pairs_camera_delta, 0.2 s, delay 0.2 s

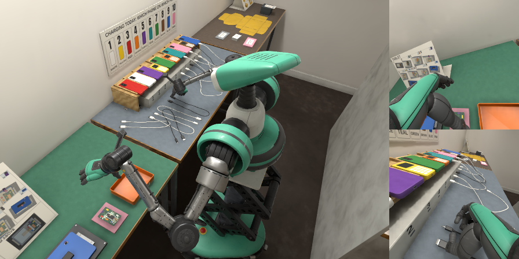R -129 -221 1557, -43 46 77, 49 -60 63, 12, tips 17 28 106, 18 66 107, 7 44 74, -10 41 66, -21 39 59. L -348 175 934, -6 56 83, 100 6 2, 96, tips 15 12 123, 21 -106 124, 4 -106 125, -13 -107 122, -28 -104 102. Base. Camera 1014, 6 -70 -72

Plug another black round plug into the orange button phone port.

R: position x=-13 y=+8 z=+17 rotation rx=+0.2 ry=-0.3 rz=+0.2 grip=+1 thumb thumb_x=+0 thumb_y=+0 thumb_z=+0 index index_x=+0 index_y=+0 index_z=+0 middle middle_x=+0 middle_y=+0 middle_z=-1 little little_x=+0 little_y=+0 little_z=+0 | L: position x=+0 y=+0 z=+0
